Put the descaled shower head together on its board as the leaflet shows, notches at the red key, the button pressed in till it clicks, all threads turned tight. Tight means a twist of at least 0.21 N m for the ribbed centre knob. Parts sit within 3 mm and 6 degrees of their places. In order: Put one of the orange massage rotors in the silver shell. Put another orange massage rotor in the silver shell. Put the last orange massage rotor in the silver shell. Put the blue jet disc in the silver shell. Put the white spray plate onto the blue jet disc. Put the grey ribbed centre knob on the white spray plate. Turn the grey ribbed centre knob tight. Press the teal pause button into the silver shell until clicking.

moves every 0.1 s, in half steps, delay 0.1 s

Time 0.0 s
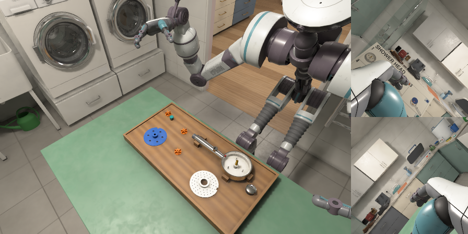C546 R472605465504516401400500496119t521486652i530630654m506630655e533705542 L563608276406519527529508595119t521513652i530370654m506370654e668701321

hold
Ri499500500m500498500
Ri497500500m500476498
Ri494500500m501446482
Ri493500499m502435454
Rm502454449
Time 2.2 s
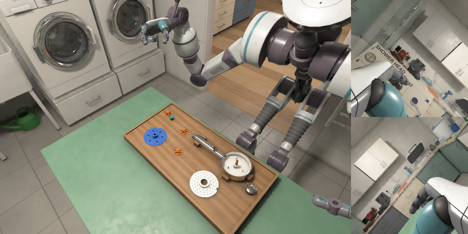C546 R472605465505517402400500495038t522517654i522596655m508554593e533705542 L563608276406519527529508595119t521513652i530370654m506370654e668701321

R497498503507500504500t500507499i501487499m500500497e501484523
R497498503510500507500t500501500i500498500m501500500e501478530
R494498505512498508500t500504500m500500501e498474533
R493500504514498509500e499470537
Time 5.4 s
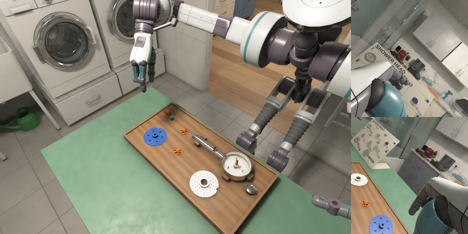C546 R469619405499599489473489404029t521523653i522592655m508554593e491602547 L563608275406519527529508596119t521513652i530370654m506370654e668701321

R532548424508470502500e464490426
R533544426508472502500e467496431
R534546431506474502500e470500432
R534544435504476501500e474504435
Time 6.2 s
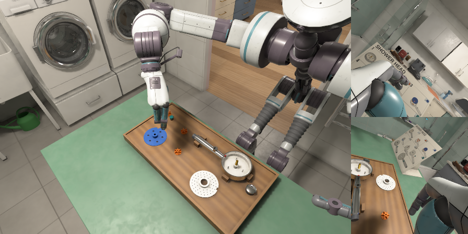C546 R483637378499600498511498401029t521523653i522592655m508554593e478600518 L563608275406519527529508596119t521513652i530370654m506370654e668701321

R526530464501486498500e488510457
R524524470501488498500e490510464
R520520477500490500500
R516516482500492500500
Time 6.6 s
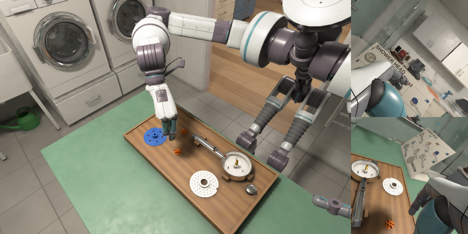C546 R488643371500600499521499402029t521523653i522592655m508554593e475602510 L563608276406519527529508595119t521513652i530370654m506370654e669701321

R510510488500494500500
R506508494
hold
hold
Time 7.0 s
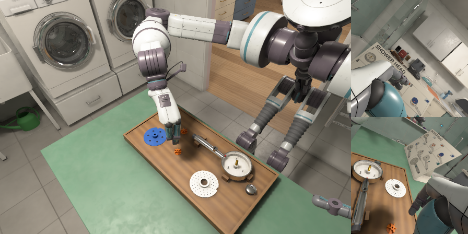C546 R490645368500600499524499403029t521523653i522592655m508554593e474603506 L563608276406519527529508595119t521513652i530370654m506370654e669701321

hold
R503510497500490500500
R508522494500480500500
R511536491500474500500
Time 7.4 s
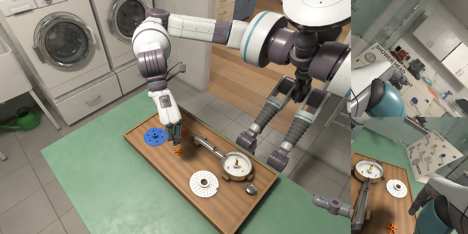C546 R491647368500600499528499404029t521523653i522592655m508554593e474603506 L563608276406519527529508595119t521513652i530370654m506370654e668701321

R512542489501474498500e493530475
R512546489501474498500
R512546489500476500500
R511538493500484500500
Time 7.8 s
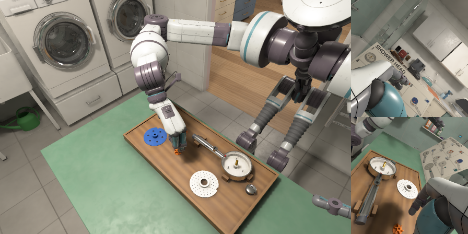C546 R493655366501600499546499411029t521523653i522592655m508554593e473608501 L563608276406519527529508595119t521513652i530370654m506370654e669701321

R506530495
hold
R500506500
R500500500
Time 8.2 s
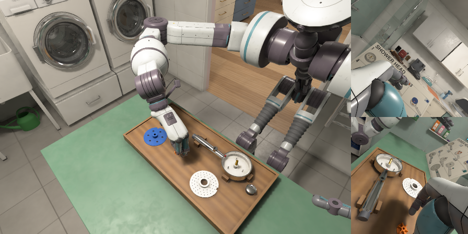C546 R494660365501600499550499413029t521523653i522592655m508554593e472610499 L563608276406519527529508595119t521513652i530370654m506370654e669701321

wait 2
R500504500
R500508500
R500510500
R500510500
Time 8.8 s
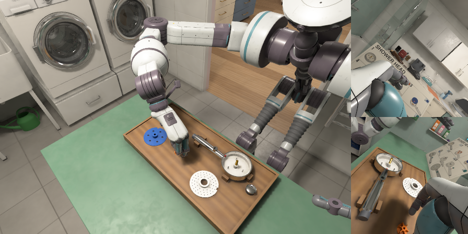C546 R494661365501600499550499413029t521523653i522592655m508554593e472611499 L563608276406519527529508595119t521513652i530370654m506370654e669701322

R500510500
R500510500
R500510500
R500510500e500498500
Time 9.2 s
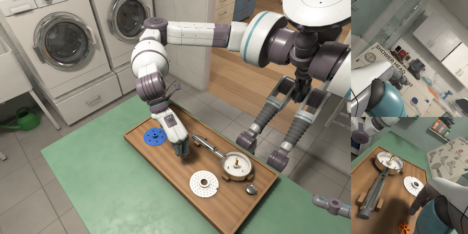C546 R494663365501600499550499413029t521523653i522592655m508554593e472611499 L563608276406519527529508595119t521513652i530370654m506370654e669701322

R500510500e501488504
R500510500e501486498
R500510500e501492498
R500510500
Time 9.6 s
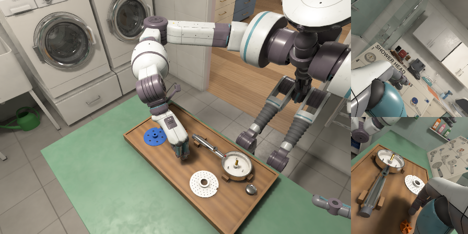C546 R494665365501600499550499413029t521523653i522592655m508554593e473610499 L563608276406519527529508595119t521513652i530370654m506370654e668701321

R500500500
hold
hold
hold
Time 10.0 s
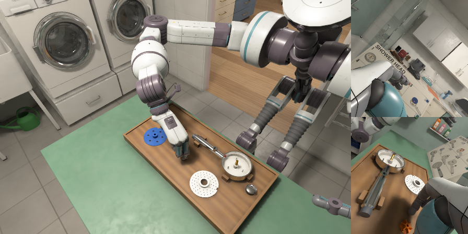C546 R494665365501600499550499413029t521524653i522592655m508554593e473609499 L563608276406519527529508595119t521513652i530370654m506370654e669701322

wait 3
R501502502
R501504504t500502500i500497500
Rt500504500i500495500
hold
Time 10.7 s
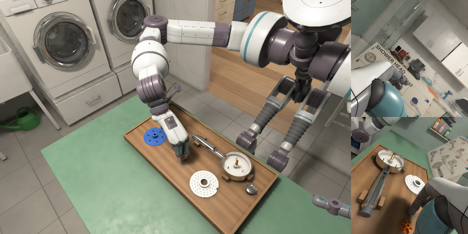C546 R495665365501600499550499413029t521524653i522593655m508554593e473609499 L563608276406519527529508595119t521513652i530370654m506370654e669701321

Rt501504500i501494500
Ri501494500
Rt501504500i501494500
R499506502t500503500i501493499
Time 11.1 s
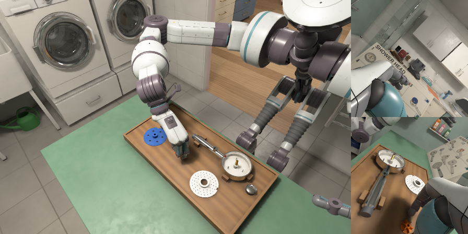C546 R495665365501600499550499413024t521528653i522589655m508554593e473609500 L563608276406519527529508595119t521513652i530370654m506370654e669701321

Rt500503500i501492499
Rt500503500
R499504502t500503500i500495500
Rt500503500i500496500
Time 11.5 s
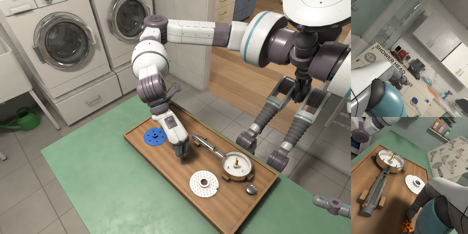C546 R495665365501600499550499413017t521531653i523583655m508554593e473609500 L563608276406519527529508595119t521513652i530370654m506370654e669701322

Rt500503500i500496500
Rt500504500i501495500
Rt500504500i501495500
Rt500504500i501494500
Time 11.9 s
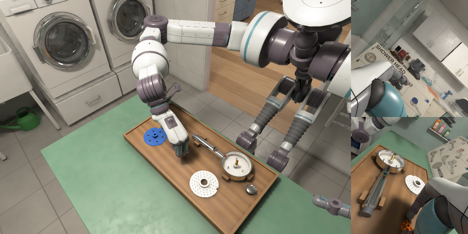C546 R495665365501600499550499413012t521534653i523580655m508554593e473609500 L563608276406519527529508595119t521513652i530370654m506370654e669701321

Rt500504500i501493499
Rt500504500i501491499
R499504502t500503500i501491499
Rt500500499i501495499
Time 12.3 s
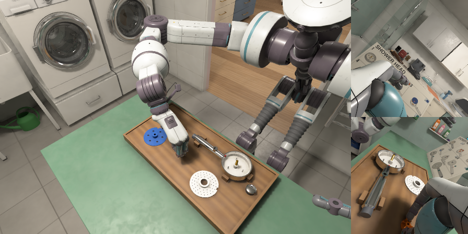C546 R495665365501600499550498413006t522539653i523578656m508554593e473609500 L563608276406519527529508595119t521513652i530370654m506370654e669701321

Rt500504499i501493498m500500498
Rt500507498i501492497m500499496
hold
Rt501508499i501492498m501500496
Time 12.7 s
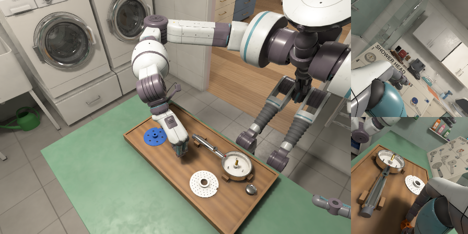C546 R495665365501600499550498413005t521539653i524575655m508554591e473609500 L563608276406519527529508595119t521513652i530370654m506370654e669701321

Rm501500496
Rt501507498m500500496
Rm500500496
hold
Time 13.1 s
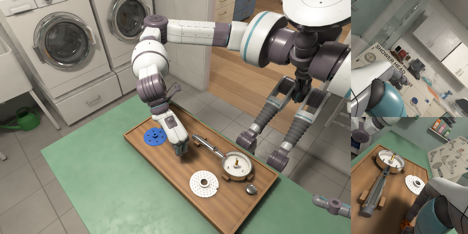C546 R495665365501600499550499413004t521540653i524575655m509554586e473609500 L563608276406519527529508595119t521513652i530370654m506370654e668701321

R498492499m500500496
R498470501
R512448495500504500500m500501497
R536438484500508500500
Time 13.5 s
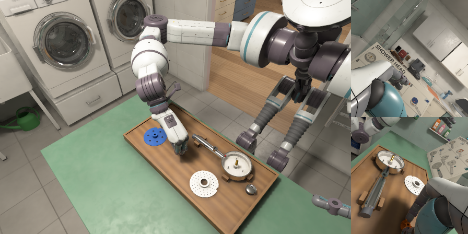C546 R494663365501600499550499413004t521539653i524574655m509554582e473608500 L563608276406519527529508595119t521513652i530370654m506370654e669701321

R564450469500514500500e500468473
R586474457500520500500m500501498e500470460
R599496451500524500500e501466450
R604500448499524502500e502460438
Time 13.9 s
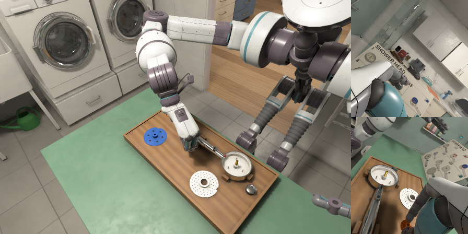C546 R506653360501600499541499409005t521539653i524574655m509555580e473601495 L563608276406519527529508595119t521513652i530370654m506370654e668701321

R605500451499524502500e505460430
R605496451498526501500e509458421
R593504457498522499500e509466430
R569512467498516499500e507482442
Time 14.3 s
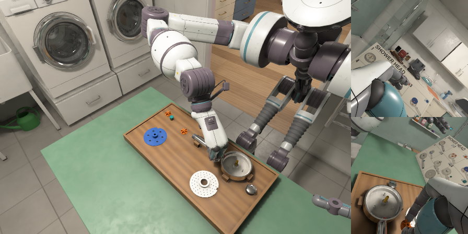C546 R527653350500600500524500403005t521539653i524574655m509556578e474593480 L563608276406519527529508595119t521513652i530370654m506370654e668701321

R540510479498510499500
R517508493
hold
hold
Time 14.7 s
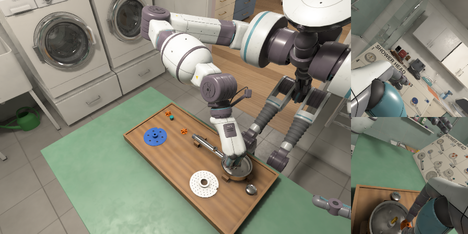C546 R537655345500600499516499401005t521539653i524574655m509556578e475590471 L563608275406519527529508595119t521513652i530370654m506370654e668701321

hold
R501502498
R503506497
R503510497
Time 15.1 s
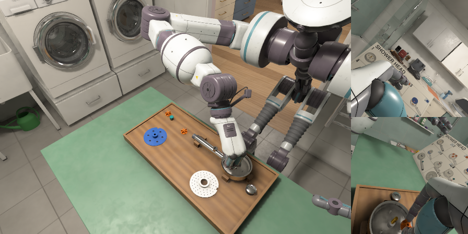C546 R537655344501600499516499401005t521539653i524574655m509556578e475590471 L563608276406519527529508595119t521513652i530370654m506370654e668701321

R501510498
R500510500t502508499i501493498
R499510502
R499512502
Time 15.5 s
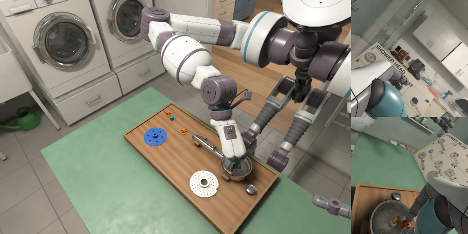C546 R538657344500600499516499401005t522539653i524574655m509556578e475591470 L563608276406519527529508595119t521513652i530370654m506370654e669701321

R500510500
R501510498t500505498i501494498
R500512500t499502499i501495499
R500500500
